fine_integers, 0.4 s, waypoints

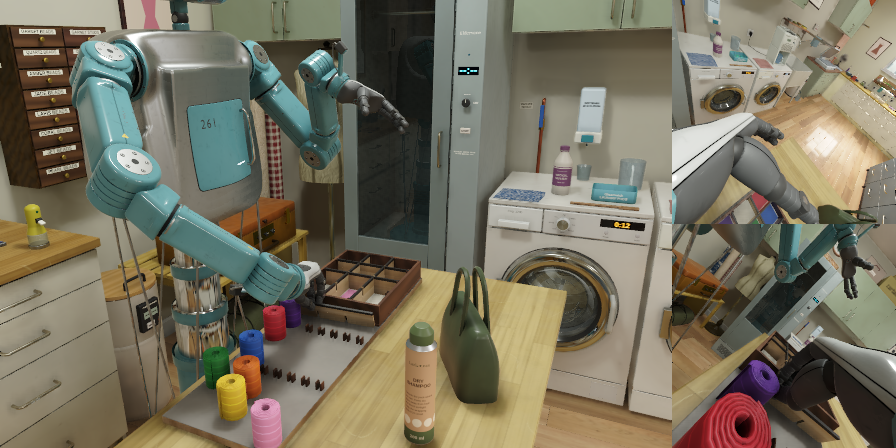R 420 -127 53, -1 43 -90, -1 90 43, 0, tips 15 40 124, 22 53 125, 5 54 125. L 464 165 394, 67 -59 -45, -48 -81 35, 96, tips 15 12 123, 21 -106 124, 4 -106 125. Base. Camera 922 -1004 551, -43 85 -31, 90 44 -2
42044,-12704,5309,188,-30599,-6988,0,1535,4031,12384,2153,5253,12511,485,5385,12479,46391,16454,39399,22495,-3626,11926,9600,1514,1194,12311,2121,-10564,12425,411,-10617,12530,0,0,0

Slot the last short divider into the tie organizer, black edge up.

42058,-12774,11743,172,-30639,-6691,86,2109,7225,10687,1872,3154,11415,508,4375,11935,46392,16481,39409,22494,-3627,11926,9600,1513,1192,12311,2121,-10561,12426,411,-10614,12531,-5,-8,-1
